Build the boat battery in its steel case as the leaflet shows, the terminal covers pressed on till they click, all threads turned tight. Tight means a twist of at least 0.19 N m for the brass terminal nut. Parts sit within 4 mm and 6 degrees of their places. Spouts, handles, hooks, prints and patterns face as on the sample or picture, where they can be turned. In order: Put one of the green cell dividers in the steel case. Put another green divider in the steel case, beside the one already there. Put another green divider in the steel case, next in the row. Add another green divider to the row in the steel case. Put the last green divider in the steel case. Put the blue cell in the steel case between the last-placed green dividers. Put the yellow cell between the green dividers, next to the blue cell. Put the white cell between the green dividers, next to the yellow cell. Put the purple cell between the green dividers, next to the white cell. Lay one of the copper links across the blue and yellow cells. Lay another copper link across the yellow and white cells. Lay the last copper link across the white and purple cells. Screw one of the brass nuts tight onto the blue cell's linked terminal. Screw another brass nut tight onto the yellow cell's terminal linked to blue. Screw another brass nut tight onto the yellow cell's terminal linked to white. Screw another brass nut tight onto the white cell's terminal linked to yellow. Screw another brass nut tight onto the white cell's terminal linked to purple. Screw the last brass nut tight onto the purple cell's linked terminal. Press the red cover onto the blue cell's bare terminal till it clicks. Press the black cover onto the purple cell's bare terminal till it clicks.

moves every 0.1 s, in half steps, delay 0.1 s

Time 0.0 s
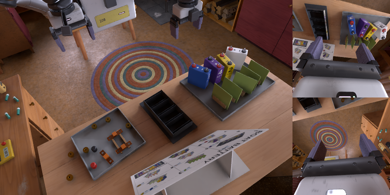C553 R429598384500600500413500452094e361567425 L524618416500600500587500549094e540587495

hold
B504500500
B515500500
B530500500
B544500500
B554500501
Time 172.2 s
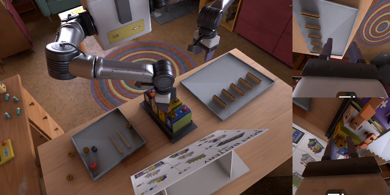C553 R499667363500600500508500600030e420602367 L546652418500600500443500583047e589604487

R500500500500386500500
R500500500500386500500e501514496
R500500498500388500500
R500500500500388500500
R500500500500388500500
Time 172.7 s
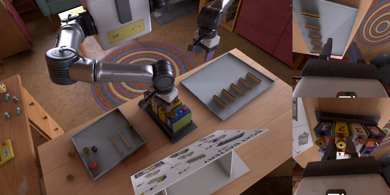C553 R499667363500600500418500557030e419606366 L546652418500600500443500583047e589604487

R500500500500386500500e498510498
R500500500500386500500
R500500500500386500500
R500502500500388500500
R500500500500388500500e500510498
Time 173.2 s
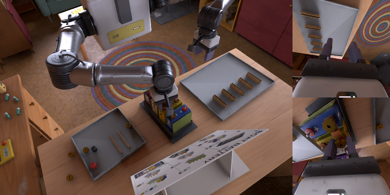C553 R499667363500600500410500457030e418610365 L546652418500600500443500583047e589604487

R500500500500396500500
R500500500500412500500
R500502500500440500500
R500500500498472500500
hold
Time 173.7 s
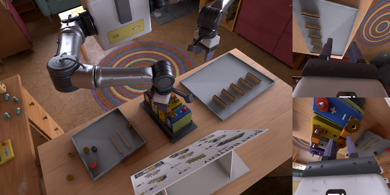C553 R499667363500600500472500404030e418613364 L546652418500600500443500583047e589604487

hold
hold
R500500500500502500470
hold
hold
hold
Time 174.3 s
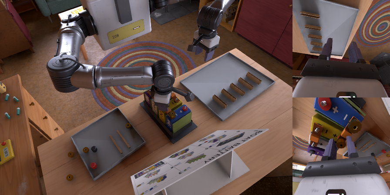C553 R499667363500600500475500403029e418613364 L546652418500600500443500583047e589604487

hold
hold
R500500500500514500500
R500500500500542500500
R500500500502574500500e504488503
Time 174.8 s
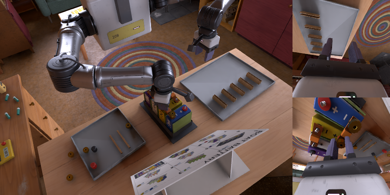C553 R499667363500600500471500404022e418613364 L546652418500600500443500582047e589604487

R500500500502596500500
R500500500500608500500
R500500500500612500500
R500500500500614500500e501482504
R500500500500614500500
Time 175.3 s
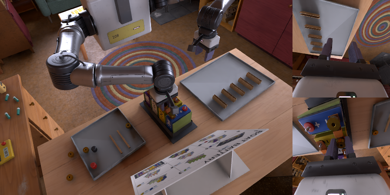C553 R499667363500600500409500460022e418610365 L546652418500600500443500582047e589604487

R500500500500612500500
R500500500500612500500
R500500500500614500500
R500500500500614500500e501482504
R500500500500614500500
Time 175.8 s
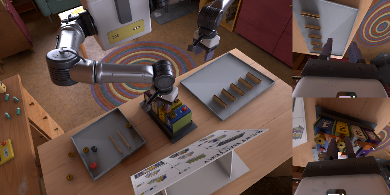C553 R499667363500600500419500559022e419607366 L546652418500600500443500582047e589604487

R500500500500614500500
R500500500500612500500e503482507
R500500500500612500500
R500500500500612500500
R500500500500614500500
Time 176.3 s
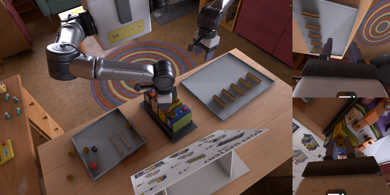C553 R499667363500600500511500599022e420602367 L546652418500600500443500583047e589604487

R500500500500614500500e505476509
R500500500500612500500
R500500502500612500500
R500500502500614500500
R500500502500604500500e508474511
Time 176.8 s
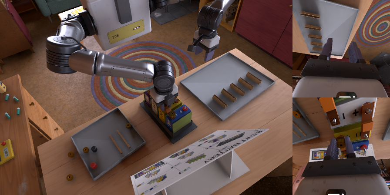C553 R499667363500600500592500540022e422596369 L546652418500600500443500582047e589604487

R500500502500586500500
R500500502500560500500
R500500502500528500500
hold
hold
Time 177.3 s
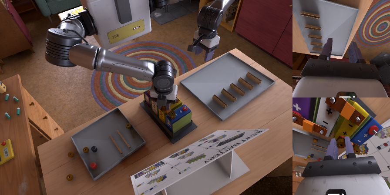C553 R499667363500600500597500475022e423592371 L546652418500600500443500583047e589604487

R500500502500498500510
R500500502500498500508
hold
hold
R500500498500496500500
R500498498500472500500
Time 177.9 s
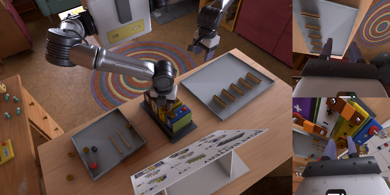C553 R499668363500600500597500475030e423592371 L546652418500600500443500582047e589603487

R500500500500440500500
R500500500500414500500
R500500500500396500500
R500500498500388500500
R500500500500388500500e493518493
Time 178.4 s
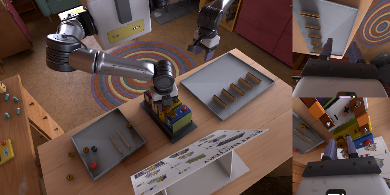C553 R499667363500600500594500534030e422596369 L546652418500600500443500582047e589603487

R500500500500388500500
R500500500500386498500
R500502500500388498500
R500500500500388500500e497514495
R500500500500386500500
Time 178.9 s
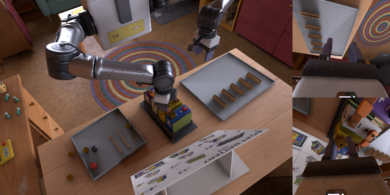C553 R499667363500600500518500598030e420602367 L546652418500600500443500583047e589604487

R500500500500386500500
R500500500500388500500
R500500500500388500500e499514496
R500500500500386500500
R500500500500386500500
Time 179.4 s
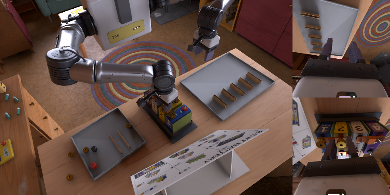C553 R499667363500600500424500565030e419606366 L546652418500600500443500583047e589604487

R500502500500388500500
R500500500500388498500e496508497
R500500500500386500500
R500498500500386500500
R500500500500388500500
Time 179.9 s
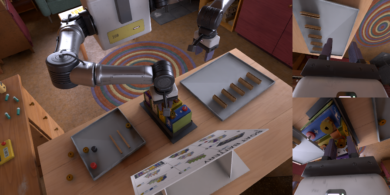C553 R499667363500600500406500466030e418610365 L546652418500600500444500583047e589603487

R500500500500390500500
R500502500500404500500e498504500
R500500500500424500500
R500500500500456500500
hold
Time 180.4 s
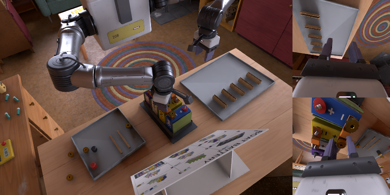C553 R499667363500600500473500404030e418613364 L546652418500600500443500582047e589604487

R500500500
hold
hold
hold
R500500500500500500470
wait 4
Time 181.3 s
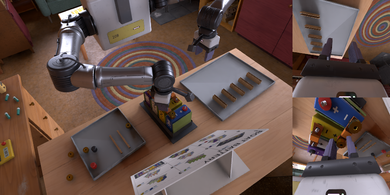C553 R499667363500600500475500403027e418613364 L546652418500600500443500583047e589604487

hold
hold
hold
R500500500500522500500
R500500500500558500500
R500500500500588500500
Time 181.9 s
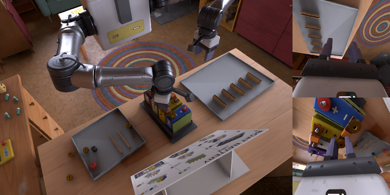C553 R499667363500600500469500405022e418613364 L546652418500600500443500583047e589604487

R500500500500604500500
R500500500500610500500e502486502
R500500500500612500500
R500500500500614500500
R500500500500614500500
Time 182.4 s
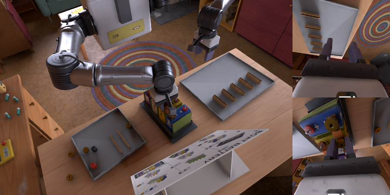C553 R499667363500600500405500468022e418610365 L546652418500600500444500583047e589603487

R500500500500614500500e503482505
R500500500500612500500
R500500500500612500500
R500500500500614500500
R500500500500614500500e505484505
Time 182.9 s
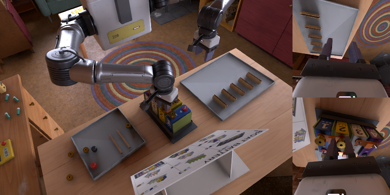C553 R499667363500600500432500573022e419606366 L546652418500600500443500583047e589604487

R500500500502614500500
R500500500502612500500e505480507
R500500500500612500500
R500500500500614500500
R500500500500614500500
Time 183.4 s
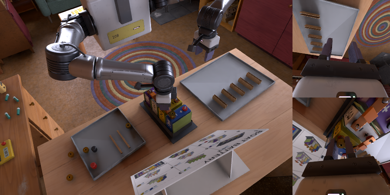C553 R499667363500600500519500598022e420602367 L546652418500600500443500582047e589604487

R500500500500612500500e507476509
R500500500502612500500
R500500500502614500500
R500500502500614500500
R500500502500612500500
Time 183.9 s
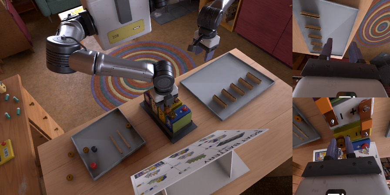C553 R499667363500600500595500532022e422596369 L546652418500600500443500582047e589604487

R500500502500612500500e512472514
R500500500500610500500
R500500500500602500500
R500500500500576500500
R500500500500540500500
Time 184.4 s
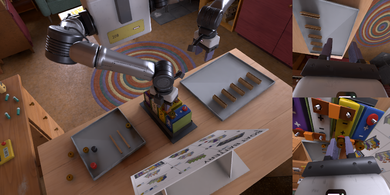C553 R499667363500600500574500433023e425589373 L546652418500600500443500583047e589604487

R500500500
hold
hold
R500500500500502500510
hold
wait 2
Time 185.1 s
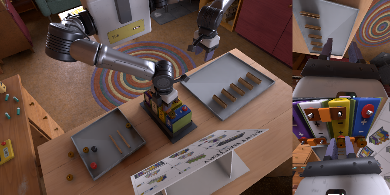C553 R499667363500600500567500426023e425589373 L546652418500600500443500583047e589604487

hold
hold
hold
hold
R492480497500492500500
R483462493500482500500
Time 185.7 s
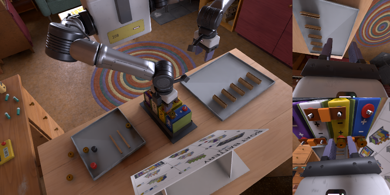C553 R499667363500600500567500426033e425589373 L546652418500600500443500583047e589604487

R462464486500464500500
R443482479500446500500
R429500473500434500500
R423512472500428500500
R419524471500426500500e424522484
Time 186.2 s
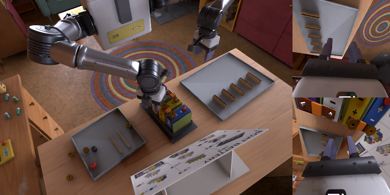C553 R486662358500600500593500462033e411588370 L546652418500600500443500583047e589604487

R420528469500424500500e425524486
R422530470500424502500
R422530470500424502500
R421530472500424500500
R420530469500424500500
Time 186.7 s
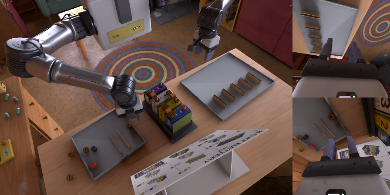C553 R462670349500600500593500538033e387597367 L546652418500600500443500582047e589604487

R420530469500424500500
R422530470500424500500e434526508
R421530472500424500500e430540509
R421530472500424500500e429546511
R420530469500424502500e435540514
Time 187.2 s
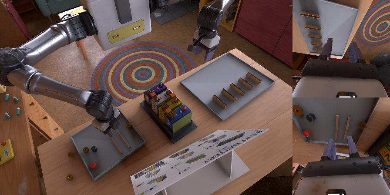C553 R443678342500600500552500586033e371605368 L546652418500600500443500583047e589604487

R422528470498424500500e443530517
R422530470500424500500
R421532472500424500500
R427530473500430500500
R435530476498438500500
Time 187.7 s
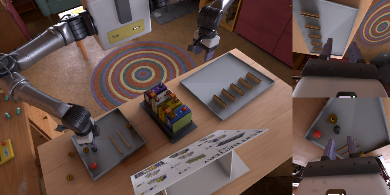C553 R422686335500600500485500599033e355614373 L546652418500600500443500583047e589604487

R452528483500452502500
R468524487500468502500
R485514492500484500500
hold
hold
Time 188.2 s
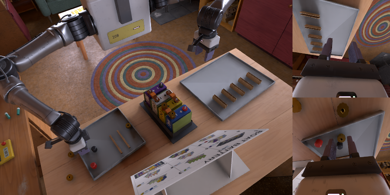C553 R412691331500600500455500589033e349619376 L546652418500600500443500582047e589604487

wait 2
R500514500
R500528502e500518498
R500530502
R500524500
R500514498
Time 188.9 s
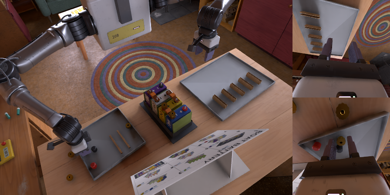C553 R412696331500600500455500589033e350621375 L546652418500600500443500583047e589603487

hold
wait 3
R500500500500500500467
hold
hold
hold
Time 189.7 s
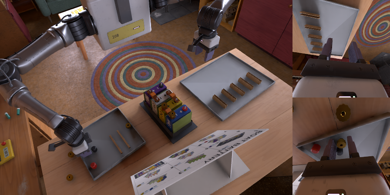C553 R412698331500600500455500589033e350622375 L546652418500600500443500583047e589604487

hold
hold
R500494502
R502472502500498500500
R508448501500496500500
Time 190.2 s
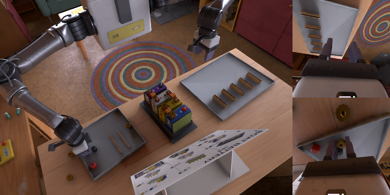C553 R412697331500600500455500589023e349621376 L546652418500600500443500583047e589604487

R523438508500484500500
R544440519500468500500
R570450529500450500500
R590460536500438500500e550474475
R595464539500434500500e561472473
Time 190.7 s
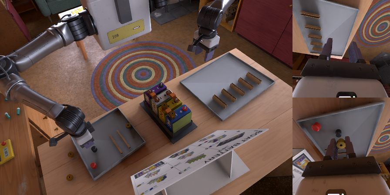C553 R421683335500600500436500576023e352617374 L546652418500600500443500583047e589604487

R595466539500432500500e567472474
R595466539500432500500
R595464539500432500500
R595464541502432500500
R595466541500434500500
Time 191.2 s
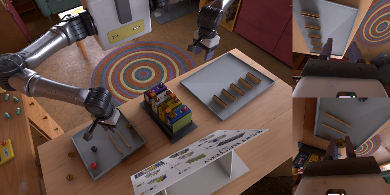C553 R447673345500600500403500523023e370610367 L546652418500600500443500583047e589604487

R595466539500434498500
R595466539500432498500e584480491
R595466539500432500500e588478495
R595464539500432500500e591484498
R595466539500432500500e589488502
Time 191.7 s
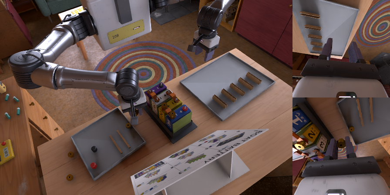C553 R475663357500600500410500456023e397605364 L546652418500600500443500583047e589604487

R597472539500432500500e592492506
R599482542500430500500e594498510
R599494542500430498500e595506515
R591506538500434498500
R580514533500442500500
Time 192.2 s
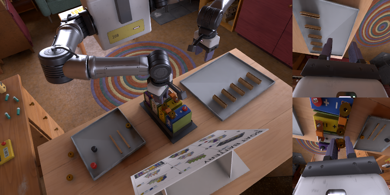C553 R499658367500600500450500414023e418604366 L546652418500600500443500583047e589604487

R557518523500458500500
R536522516500476500500
R515514506500488498500
hold
hold
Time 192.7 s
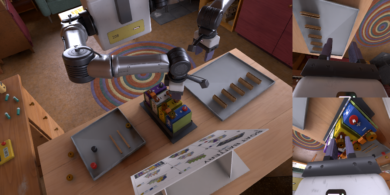C553 R513663372500600500481500402023e431609369 L546652418500600500443500583047e589604487

hold
R500508500
R500518500
R500522500
R500518500498506500500
